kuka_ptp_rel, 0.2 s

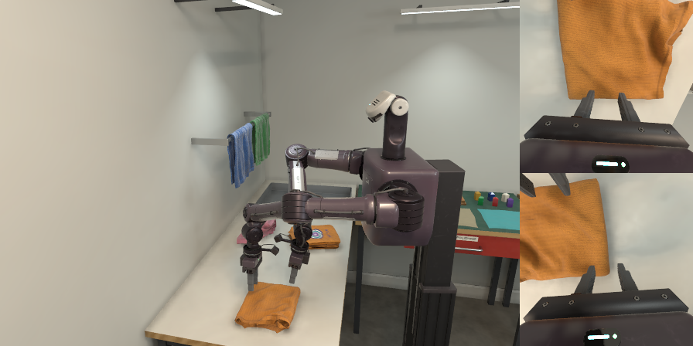R joints 95 17 -120 112 -64 -16 14, 387 -54 872, 17 -3 -98, -18 -98 0, 41. L joints 89 -6 -119 57 -70 11 -36, 541 -2 869, 2 10 -99, 18 98 11, 44. Torso joints 776. Base. Camera 382 1225 1713, 9 -95 -31, -100 -8 -4

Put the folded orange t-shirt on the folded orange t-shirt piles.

R: PTP_REL {A1 -0.55, A2 -2.28, A3 0.90, A4 -2.03, A5 -0.61, A6 0.69, A7 0.60}
L: PTP_REL {A1 -0.02, A2 -0.11, A3 -0.01, A4 -0.11, A5 -0.04, A6 0.02, A7 0.00}
SET_base({forward -2.7, left -14.6, turn_left -0.01})
